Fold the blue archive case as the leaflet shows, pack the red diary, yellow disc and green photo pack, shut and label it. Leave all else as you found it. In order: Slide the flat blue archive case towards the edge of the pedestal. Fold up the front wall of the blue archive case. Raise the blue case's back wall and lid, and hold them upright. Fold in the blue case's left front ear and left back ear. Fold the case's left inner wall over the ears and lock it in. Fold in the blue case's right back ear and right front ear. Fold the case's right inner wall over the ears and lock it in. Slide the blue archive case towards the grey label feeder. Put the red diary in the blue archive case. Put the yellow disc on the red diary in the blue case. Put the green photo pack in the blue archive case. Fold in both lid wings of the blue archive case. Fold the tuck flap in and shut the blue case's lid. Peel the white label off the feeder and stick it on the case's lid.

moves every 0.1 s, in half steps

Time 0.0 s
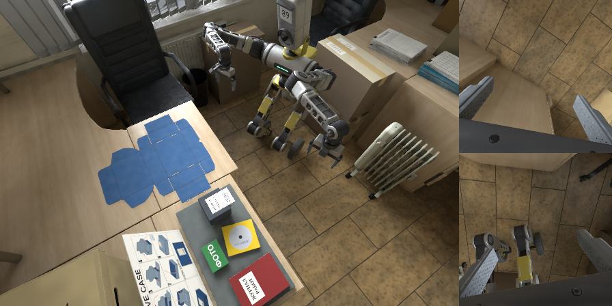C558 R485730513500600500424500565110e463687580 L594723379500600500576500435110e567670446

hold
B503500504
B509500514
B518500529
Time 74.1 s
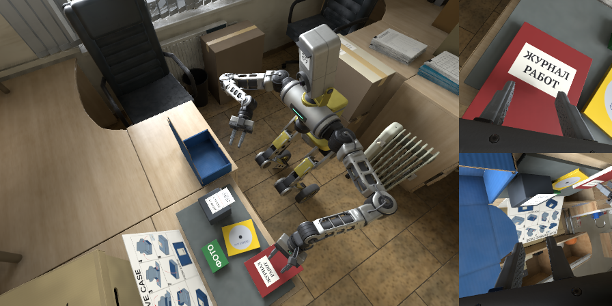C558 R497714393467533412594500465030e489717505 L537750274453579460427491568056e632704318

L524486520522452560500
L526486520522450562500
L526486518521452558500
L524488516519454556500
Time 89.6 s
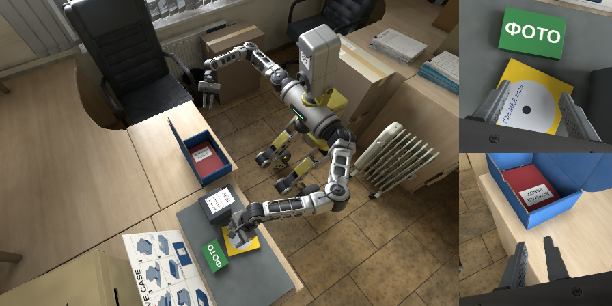C558 R461725464486567427406468488024e521701551 L494747299461590480454500589067e586692322

R500500500 L502568500
L506540501500498500500
L527518512500488500500
L554516523500476498500
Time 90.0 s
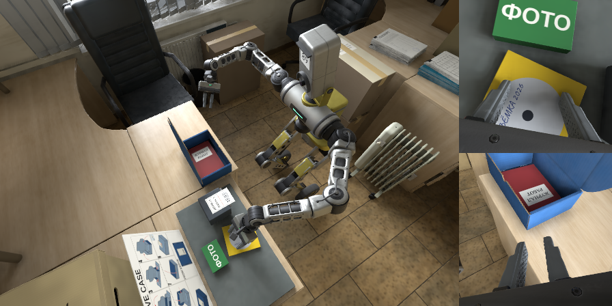C558 R461725464486567427406468488024e521701551 L496756299460589478452500588067e589696321

L569516530502470498500e551480487
L573516529504468496500e547482490
L573516529504468496500
L569516528504470496500
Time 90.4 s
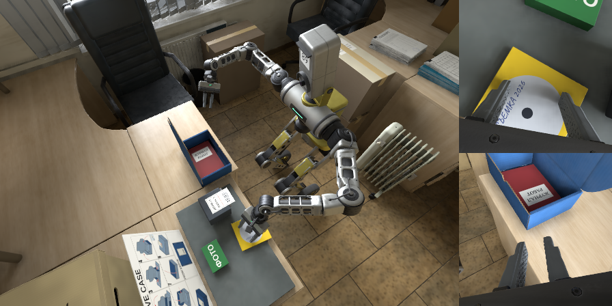C558 R461725464486567427406468488024e521701551 L509756305465589470434500575067e599692318

L546516518504480496500
L521516508
L510516503
hold
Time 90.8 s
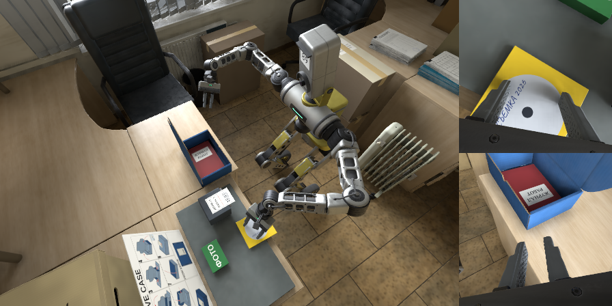C558 R461725464486567427406468488024e521701551 L514756307468589467428500570067e602692318

L508512503504498496489
L508494503504496498500
L508476503504494504500
L511468509508480525500
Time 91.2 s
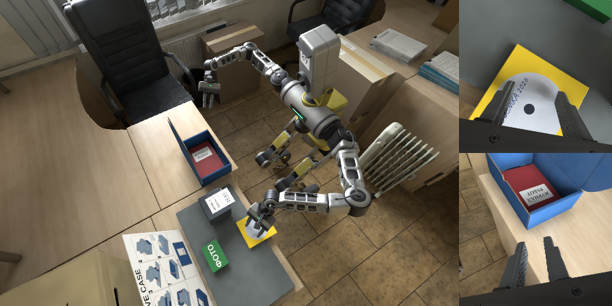C558 R461725464486567427406468488024e521701551 L516754308468589468427498568056e604691318

L520476518514464547500
L524484520519454558500
L526486520520452562500
L526486522520452564500
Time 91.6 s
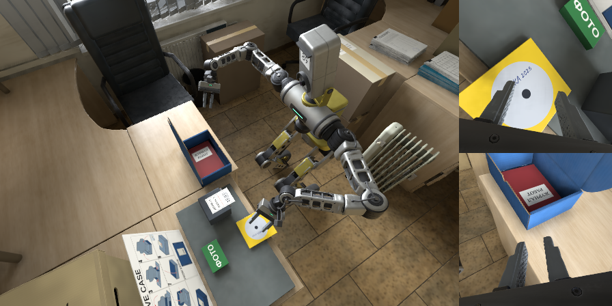C558 R461725464486567427406468488024e521701551 L520750312445576465418460541056e620697317

L528486522520452564500
L530486517518452565500
L532486517518452565500
L534488521514456565500
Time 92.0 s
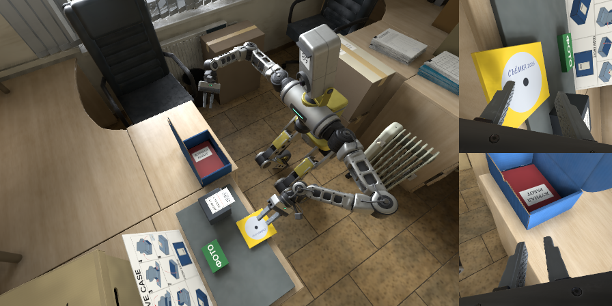C558 R461725464486567427406468488024e521701551 L526747316430554453434425511056e632703318

L536490525508462566500
L539494531500468566500
L539498533496472565500e461534492
L531518527493482551500e449538493
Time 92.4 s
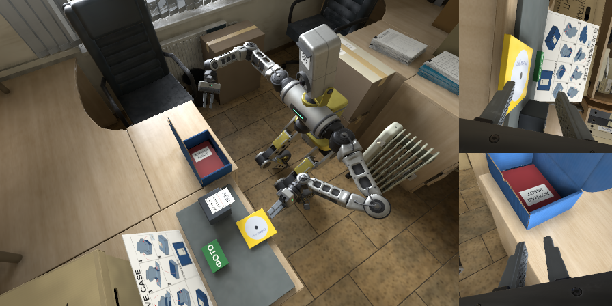C558 R461725464486567427406468488024e521701551 L536746323427517434482402494056e629710318

L518538516491490533500
L505554506492496519500
L496554496495498511500
L487538487496500504500
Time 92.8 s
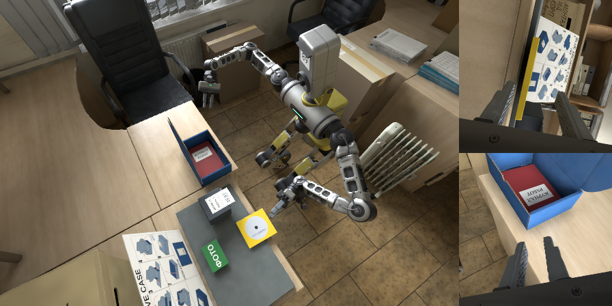C558 R461725464486567427406468488024e521701551 L538756324429501430500400499056e620719318

L478518478
L467508467
L460504461
L473500472
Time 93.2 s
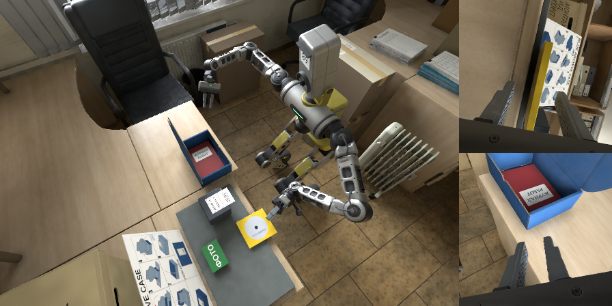C558 R461725464486567427406468488024e521701551 L531759318428500430500400500056e617719318

hold
L500500498
hold
L500500500500500500460
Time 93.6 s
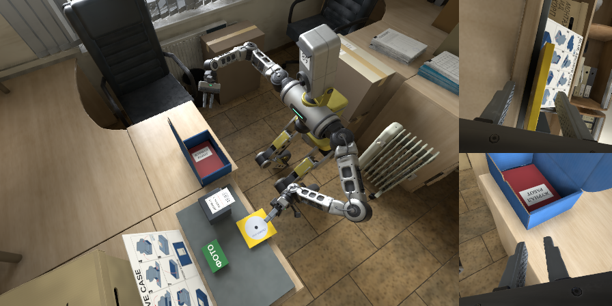C558 R461725464486567427406468488024e521701551 L530759317428500430500400500056e617719318

L500500500500500500460
L500500500500500500465
hold
hold
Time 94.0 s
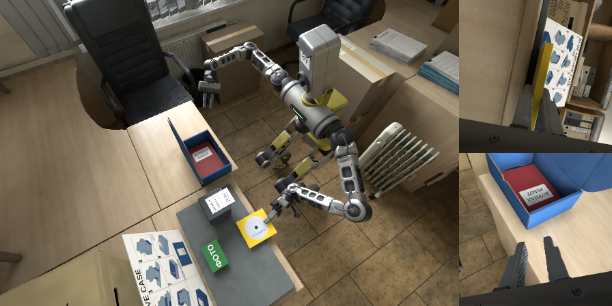C558 R461725464486567427406468488024e521701551 L530758317428500430500400500010e617719318

hold
hold
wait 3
L500498500502500496500e498490498
L496480498510498479500
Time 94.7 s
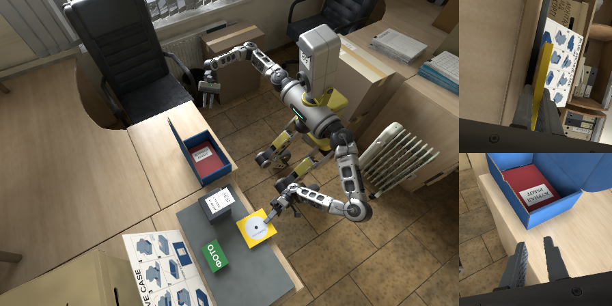C558 R461725464486567427406468488024e521701551 L530758317429502430498400499010e617718318

L494454497519498464500
L494430497521500462500
L494414497517502468500
L494406497514500473500
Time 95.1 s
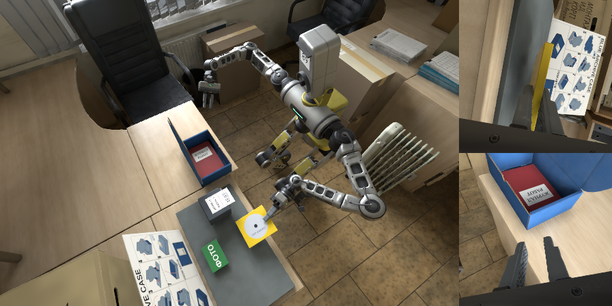C558 R461725464486567427406468488024e521701551 L528742316433531432471405485010e624707317

L492404501512502475500
L485410509510514477500
L474418520508528479500e512462503
L461434534506542483500
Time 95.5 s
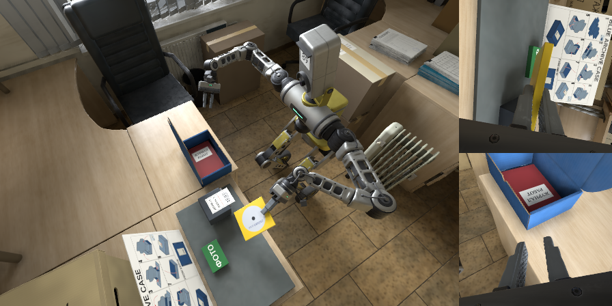C558 R461725464486567427406468488024e521701551 L524723319431546445454413485010e627699317

L454450548503552488500
L455470560501556490500
L456480572499558490500
L459490582497558490500
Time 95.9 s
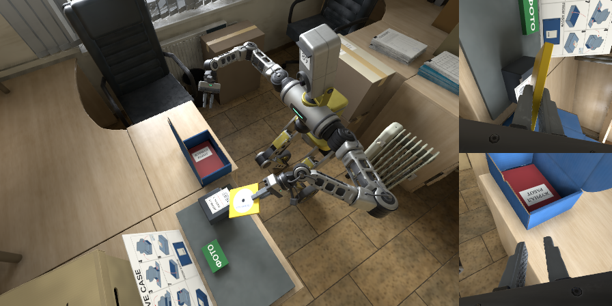C558 R461725464486567427406468488024e521701551 L514717333418553477444417506010e626696317

L462494586497556490500
L460496588497556490500e460478498
L458494588497556492500
L452496591495554492500
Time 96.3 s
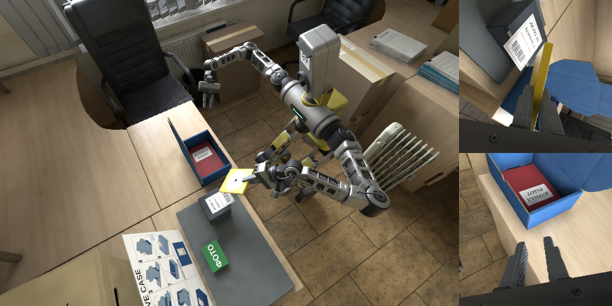C558 R461725464486567427406468488024e521701551 L505716352420559510446421530010e617692317

L442496594495550490500
L432496591495540492500
L427498583495530494500e398476523
L425498577493524495500
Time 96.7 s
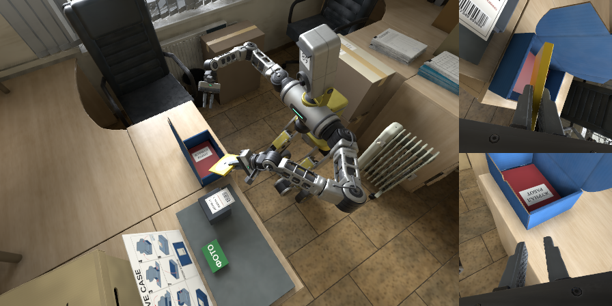C558 R461725464486567427406468488024e521701551 L491715371429564529453426548010e596687320

L423496575493522495500
L422498573493520495500
L424500571494520497500e405494555
L428504569496518496500e411498560
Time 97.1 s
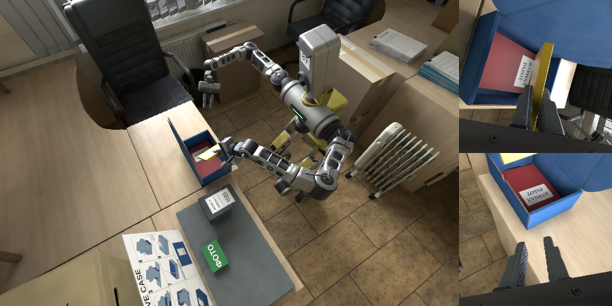C558 R461725464486567427406468488024e521701551 L474715387437568536458430558010e574685330

L431514561496516496500e417508562
L440536548494512497500e433518554
L451560535494508497500e448526545
L464570527494504497500
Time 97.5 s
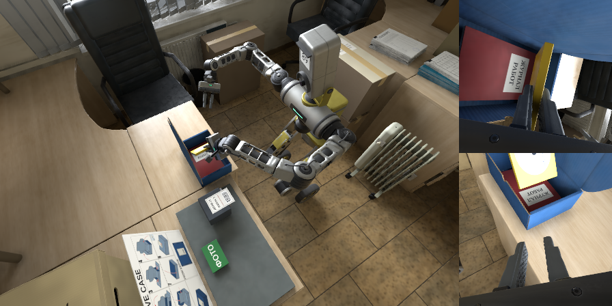C558 R461725464486567427406468488024e521701551 L462724397443572539461434565010e559688342

L474566524496504498500
L484552522498502500500
L491538513
L497518506
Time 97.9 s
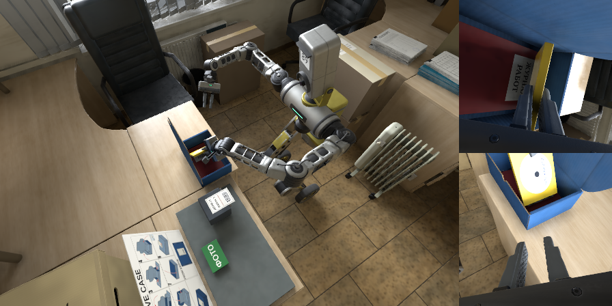C558 R461725464486567427406468488024e521701551 L459735401444573538461436566010e554694347

L498506502
hold
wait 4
L502498500
hold
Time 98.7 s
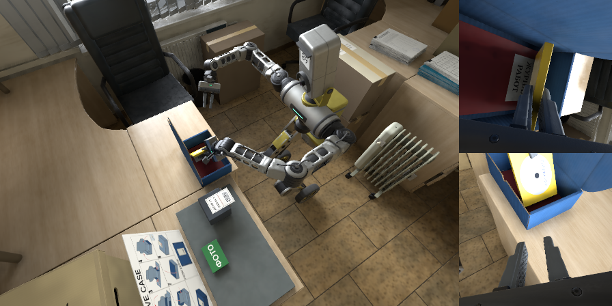C558 R461725464486567427406468488024e521701551 L459735401443573538461436566010e554695347

hold
hold
L500500500500500500540
L500500500500500500540
L500500500500500500540
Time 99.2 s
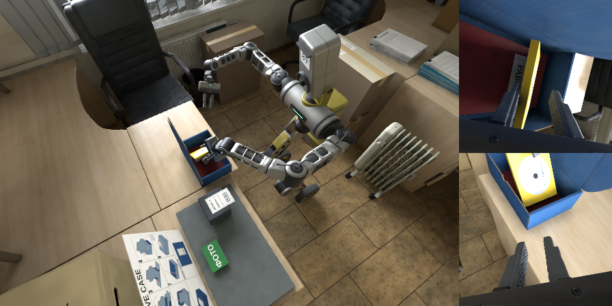C558 R461725464486567427406468488024e521701551 L459735401443573538461436566039e554694347

L500500500500500500540
hold
hold
hold
hold
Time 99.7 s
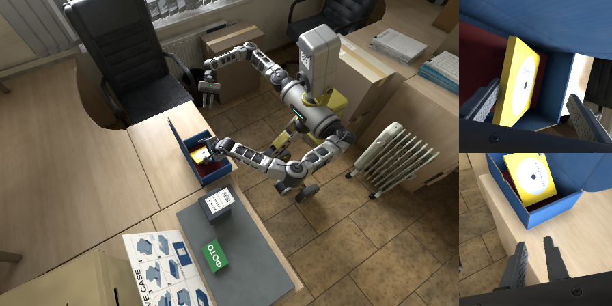C558 R461725464486567427406468488024e521701551 L459735401443573538461436566090e554694347

L500504500496500496500
L500514498489500493500
L502526496483500490500
L507540487479500488500
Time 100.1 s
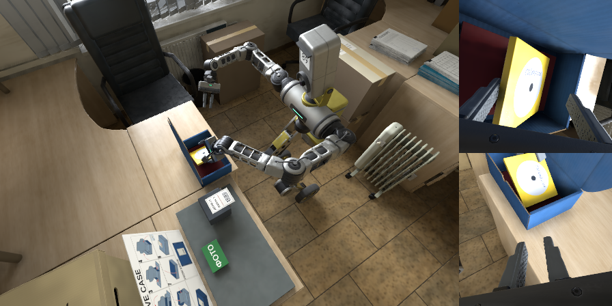C558 R461725464486567427406468488024e521701551 L459739400448579531458444572090e552694350

L511550485477500486500e488492521
L509554485477500486500e482494528
L505548489479500488500
L505542493481500490500
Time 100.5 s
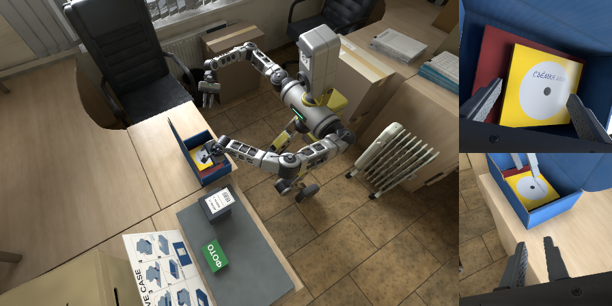C558 R461725464486567427406468488024e521701551 L461749397456588517453461579090e549693355

L505522493483500490500
L509498493481500488500
L516466499485500491500
L523434506
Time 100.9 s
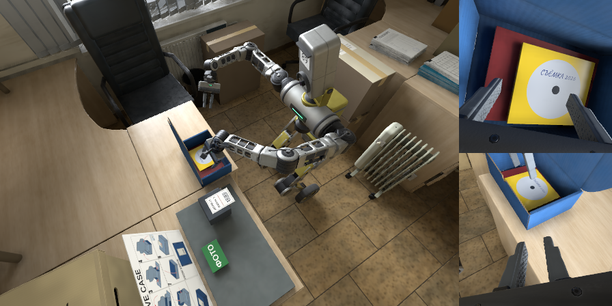C558 R461725464486567427406468488024e521701551 L463747397462592507451474583090e548690359

L529412513502500502500e519446486
L536404517506500503500e530442477
L531424513506500503500
L517462506504500502500
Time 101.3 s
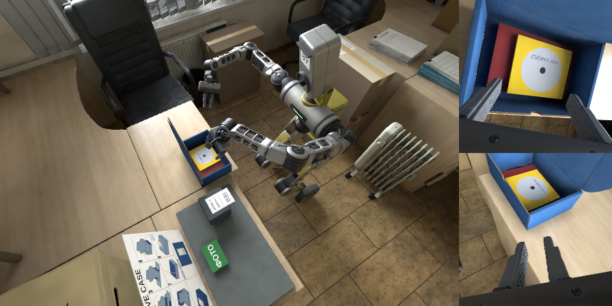C558 R461725464486567427406468488024e521701551 L469730399460591510452470582090e553680355

hold
hold
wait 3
L500502500
hold
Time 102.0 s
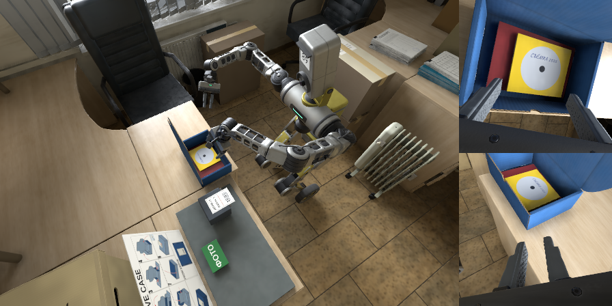C558 R461725464486567427406468488024e521701551 L470729399460591510452469582090e553679355

hold
hold
L514498457502488498509
L528494413502476496500
L532492387502466496500e547484445
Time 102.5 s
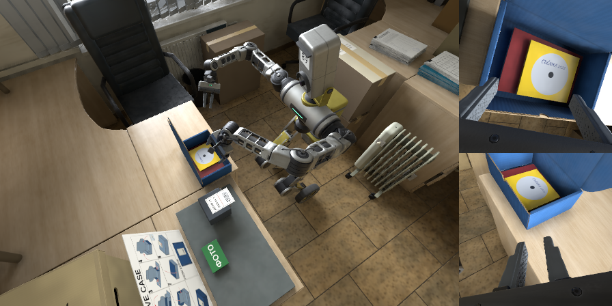C558 R461725464486567427406468488024e521701551 L473729390460591508444469577099e557679349

L531492383499458494500e548482453
L534492372499448492500e544486458
L538496364499440490500e543488464
L543500357499430488500e536488473
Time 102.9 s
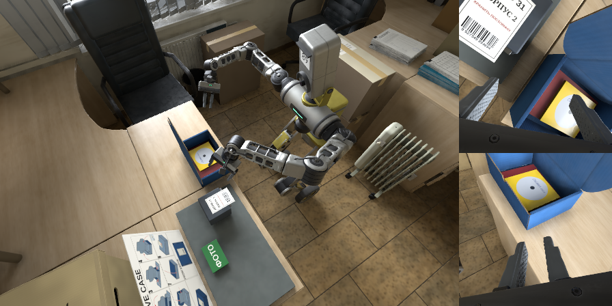C558 R461725464486567427406468488024e521701551 L480727363465593494419473551099e567676340

L551506357497422484500e526492481
L557512360496418480500e515498489
L562518368496416476500e504504496
L563520380496420476500e494510499
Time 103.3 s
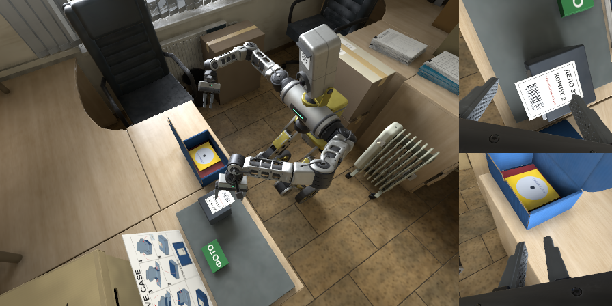C558 R461725464486567427406468488024e521701551 L492730333488596477401486495099e571675337

L562520392498428478500e490518499
L555516399498442482500e488522499
L544512410499456486500e486524501
L525506445499474492500
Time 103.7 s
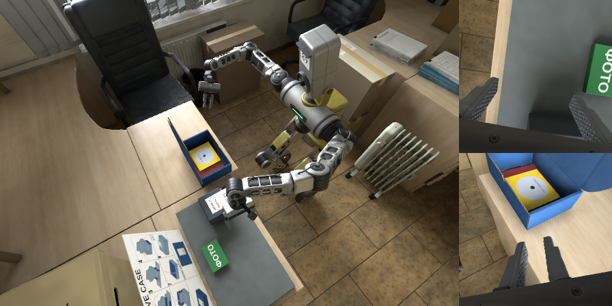C558 R461725464486567427406468488024e521701551 L504733311512596476412499452099e569680336

L508502483
L500498500
hold
hold
hold
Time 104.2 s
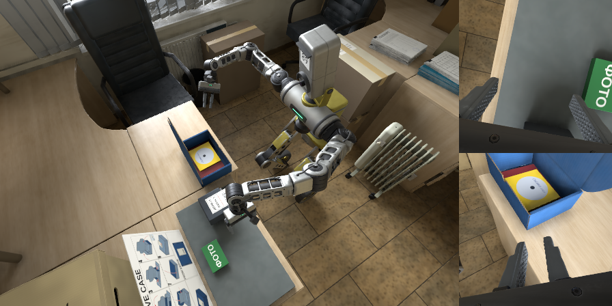C558 R461725464486567427406468488024e521701551 L505733309514596476414500449099e568680337

B504500500
B515500500
B526500500
B528500500
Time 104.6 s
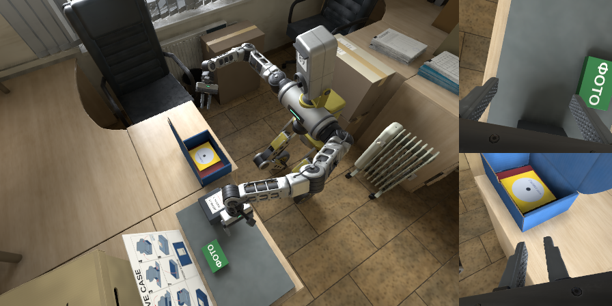C558 R456725461486567427406468488024e516701549 L500733306514596476414500449099e563680334

B518500500
hold
B500500500
B500500500
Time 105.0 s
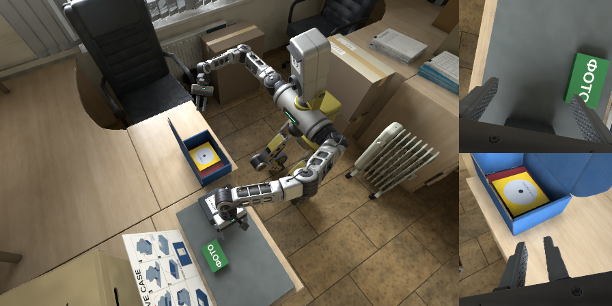C558 R452725459486567427406468488024e512702546 L496733304514596476414500449099e559680332

B502500500
B504500500
B505500501
B506500501
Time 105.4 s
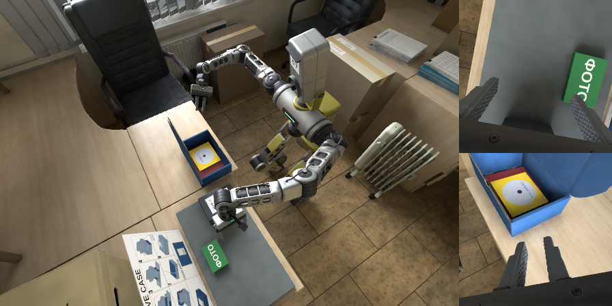C558 R450725458486567427406468488024e511701545 L495733303514596476414500449099e558680331

B507500500
B508500499
B508500500
B508500500
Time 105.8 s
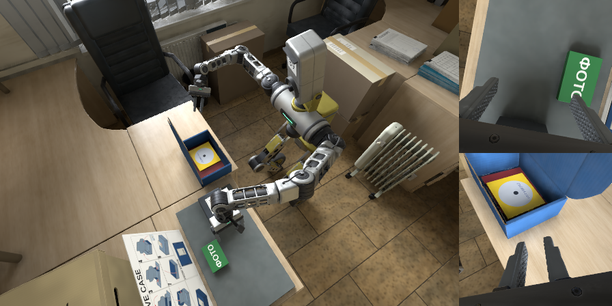C558 R447725457486567427406468488024e508701544 L492733301514596476414500449099e555680329

B509500500
B510500500
B510500500
B510500500
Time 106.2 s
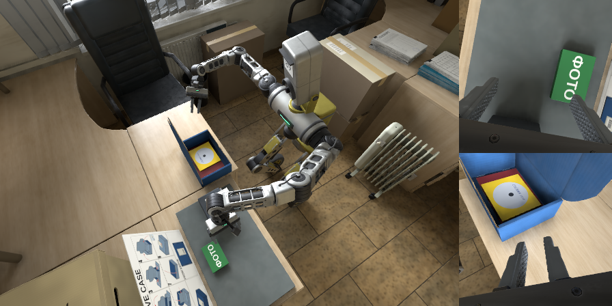C558 R444725455486567427406468488024e504701542 L488733299514596476414500449099e551680327

B510500500
B511500501
B511500501
B511500500
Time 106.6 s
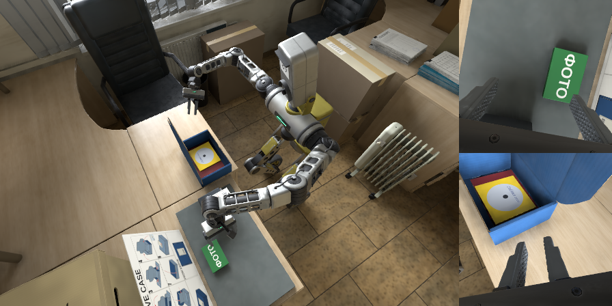C558 R440725452487567427406468488024e500701540 L485733297514596476414500449099e548680325

B511500500
B511500500
B510500500
B510500500
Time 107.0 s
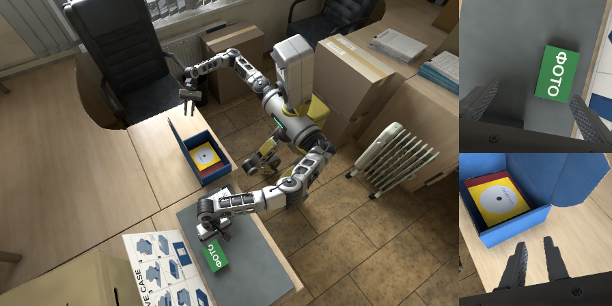C558 R436725450487567427406468488024e496701537 L481733294514596476414500449099e543680323

B509500500
B509500500
B509500500
B508500500
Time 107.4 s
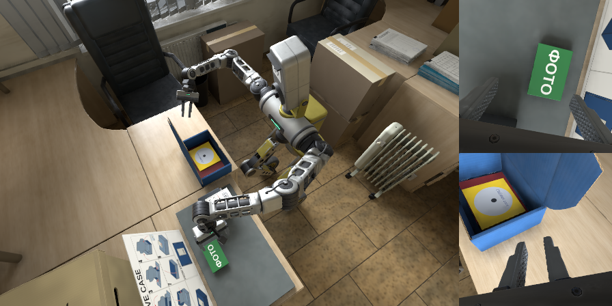C558 R432725448487567427406468488024e493701535 L477733293514596476414500449099e540680321

B507500500
B507500500
B506500500
B505500500
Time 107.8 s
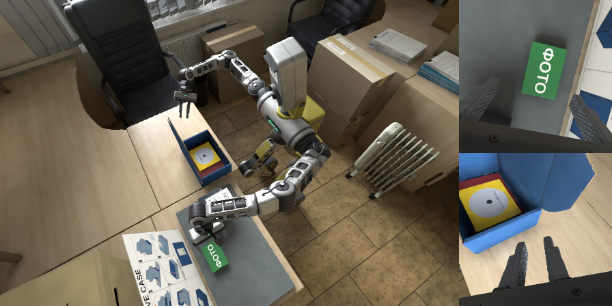C558 R430725446487567427406468488024e490701534 L474733291514596476414500449099e537680319

B504500500
B503500500
B503500500
hold
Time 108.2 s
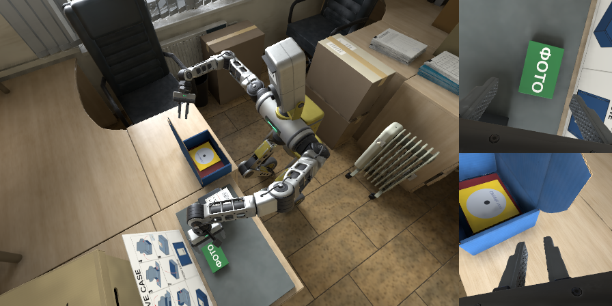C558 R429725446487567427406468488024e489701533 L473733290514596476414500449099e536680319

hold
hold
hold
hold
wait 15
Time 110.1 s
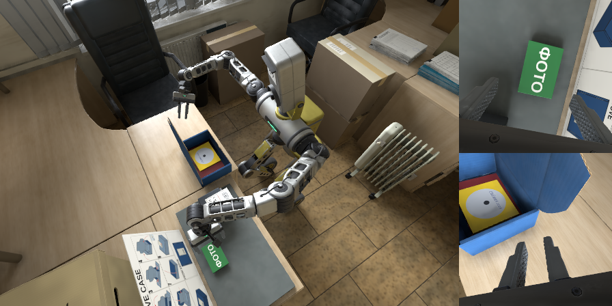C558 R428725446487567427406468488024e489701533 L473733290514596476414500449099e536680319

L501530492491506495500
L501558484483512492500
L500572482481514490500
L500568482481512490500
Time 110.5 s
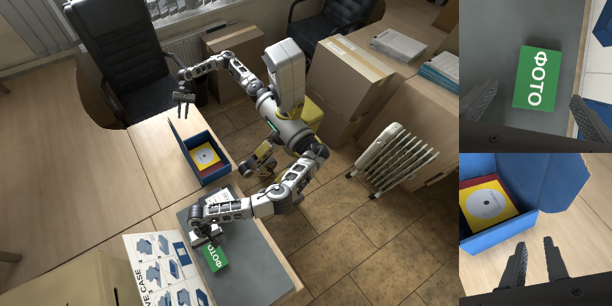C558 R428725446487567427406468488024e489701533 L473745287517592464410500456099e535684318

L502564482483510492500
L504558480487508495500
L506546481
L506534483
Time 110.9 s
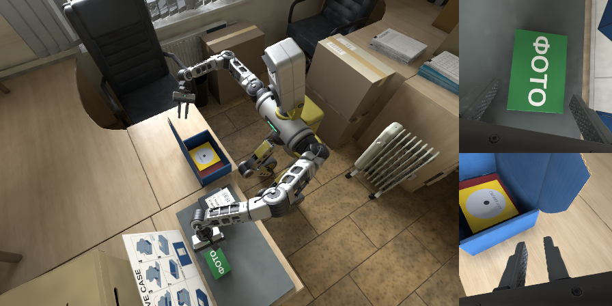C558 R428725446487567427406468488024e489701533 L474756283519588457408500460099e533690318

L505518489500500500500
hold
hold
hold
